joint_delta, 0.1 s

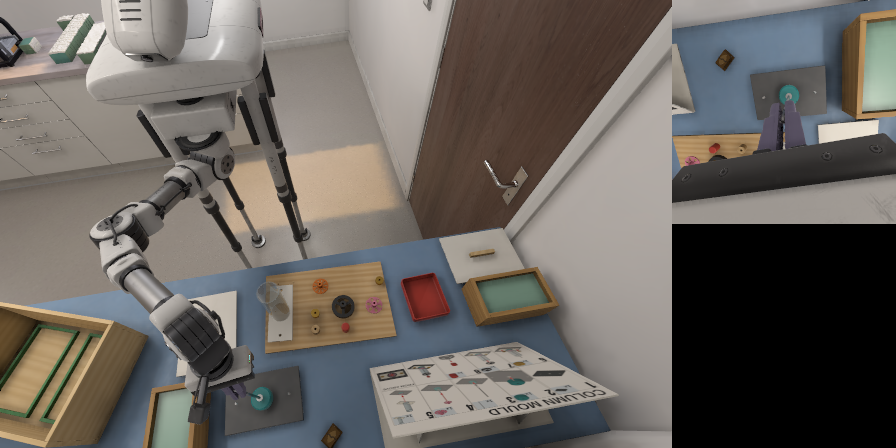R joints 31 105 -82 74 -89 88 37, 891 84 225, 29 3 -96, 13 -99 1, 5. Torso joints 663. Base. Camera 984 314 932, -55 3 -83, 15 99 -5

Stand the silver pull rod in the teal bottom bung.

R502494496506497494504495 B500500500
